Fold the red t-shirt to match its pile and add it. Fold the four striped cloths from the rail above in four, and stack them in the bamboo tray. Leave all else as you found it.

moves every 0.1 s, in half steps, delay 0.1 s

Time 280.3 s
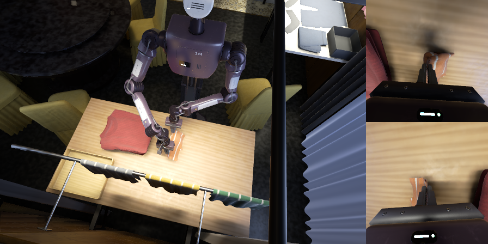C563 R483848370512597480403516520003e434762446 L492848411496598480598500479003e581778446

R479534506494500483500 L481534506
R483534507497500486500 L487534505e477498488
R489530504498500490500 L491530506
R496518503 L496516501
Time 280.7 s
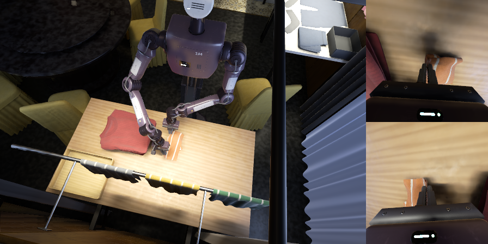C563 R479856371523595477406528520003e430763451 L487856411496598479598500479003e575778444

L500504502
hold
hold
hold
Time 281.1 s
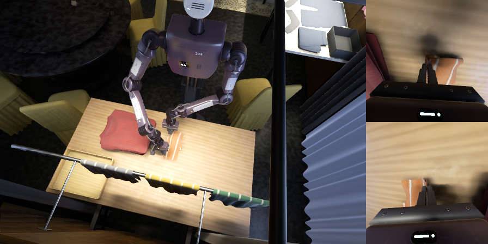C563 R479857371524594477406529519003e430763451 L487858412496598480598500479003e574778444

hold
L500496502500500500509
L502492502500500500523
L504488501
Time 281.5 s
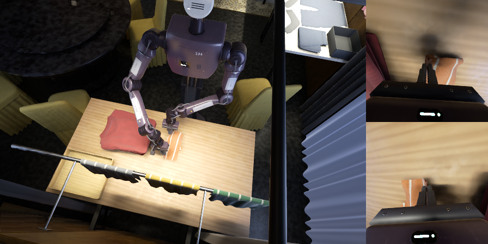C563 R478857372524594477406529520003e430763451 L487857412496598480598500479003e574778444

L506482501500500500531
L510466498
L515456493500502500500
L520468480498514502500
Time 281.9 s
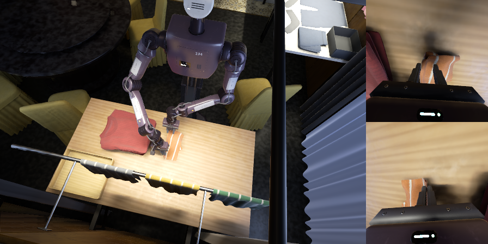C563 R478857371524594477406529519003e430763451 L488851411496598480598500479034e576778445

L527486470497526505500
L528494466497532505500
L526494466497532505500
L526494466497532505500
